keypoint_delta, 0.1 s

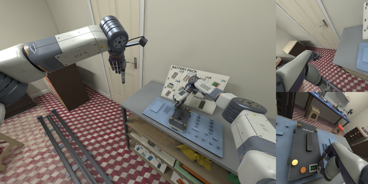R 314 516 522, 1 100 0, -94 1 -34, 2, tips 17 34 105, 18 59 108, 7 44 69, -10 40 61, -21 40 56. L -83 215 446, 0 100 0, 23 0 -97, 96, tips 15 12 123, 21 -106 124, 4 -106 125, -13 -107 122, -28 -104 102. Base. Camera 557, 0 58 81, 100 0 0

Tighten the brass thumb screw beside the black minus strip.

R502501501495500489502500510t500504498i501493497m500500497r500500498l500501498 L501500500499501501499501501 B500500500
